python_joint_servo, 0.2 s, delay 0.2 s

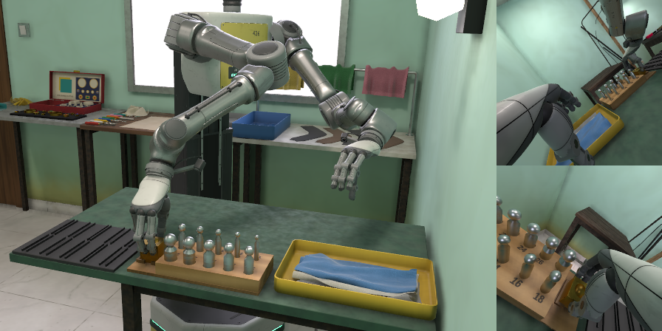R joints 83 12 132 94 -45 -39 -57, 495 -612 829, 1 0 -100, 50 -87 0, 42, tips 14 22 134, 26 80 136, 7 80 136, -12 47 60. L joints 53 1 -34 65 69 -46 -39, 716 -212 928, 13 -48 -87, -24 84 -50, 93, tips 10 4 133, 25 -106 136, 6 -106 136, -11 -107 132. Torso joints 768. Base. Camera 1356 -1152 1303, -69 66 -28, 69 73 2
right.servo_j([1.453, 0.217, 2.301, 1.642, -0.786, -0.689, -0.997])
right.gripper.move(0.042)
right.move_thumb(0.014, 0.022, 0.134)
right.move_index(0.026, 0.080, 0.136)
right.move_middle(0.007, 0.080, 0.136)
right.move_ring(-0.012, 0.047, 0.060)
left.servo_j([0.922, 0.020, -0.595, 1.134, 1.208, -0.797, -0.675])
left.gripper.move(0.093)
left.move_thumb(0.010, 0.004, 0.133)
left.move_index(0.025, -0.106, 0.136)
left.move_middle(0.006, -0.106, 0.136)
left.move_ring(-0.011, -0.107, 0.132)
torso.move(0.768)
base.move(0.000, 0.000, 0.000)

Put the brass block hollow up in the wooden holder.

right.servo_j([1.452, 0.217, 2.302, 1.642, -0.785, -0.689, -0.998])
right.gripper.move(0.051)
right.move_thumb(0.013, 0.015, 0.133)
right.move_index(0.026, 0.086, 0.135)
right.move_middle(0.007, 0.087, 0.135)
right.move_ring(-0.012, 0.046, 0.062)
left.servo_j([0.922, 0.020, -0.595, 1.135, 1.208, -0.797, -0.674])
left.gripper.move(0.094)
